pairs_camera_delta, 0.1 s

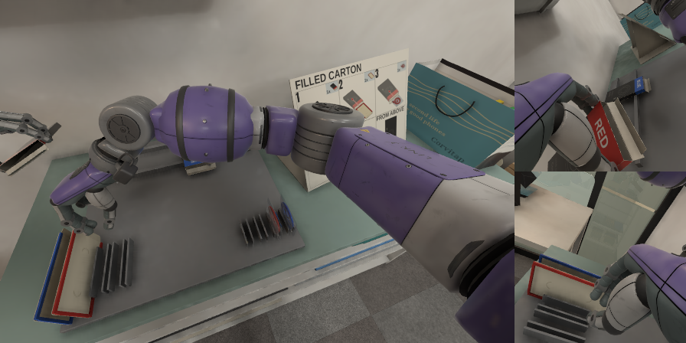R -298 100 386, -8 81 58, -97 7 -24, 14, tips 15 32 125, 23 61 125, 6 61 125, -10 40 66. L -488 -43 429, 26 46 85, -74 66 -13, 85, tips 14 4 125, 24 -96 126, 6 -96 126, -10 -43 56. Base. Head -19 49. Camera 488, 0 -65 -76

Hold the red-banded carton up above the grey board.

R: position x=+1 y=+0 z=+0 rotation rx=+0.0 ry=+0.0 rz=+0.0 grip=+1 thumb thumb_x=+0 thumb_y=+0 thumb_z=+0 index index_x=+0 index_y=+0 index_z=+0 middle middle_x=+0 middle_y=+0 middle_z=-1 ring ring_x=+0 ring_y=-1 ring_z=+0 | L: position x=+1 y=+0 z=-1 rotation rx=+0.0 ry=+0.0 rz=+0.0 grip=-15 thumb thumb_x=+0 thumb_y=-6 thumb_z=+1 index index_x=+0 index_y=+5 index_z=+1 middle middle_x=+0 middle_y=+2 middle_z=+0 ring ring_x=+0 ring_y=+0 ring_z=+0 | base forward=+0 left=+23 turn_left=+0.0
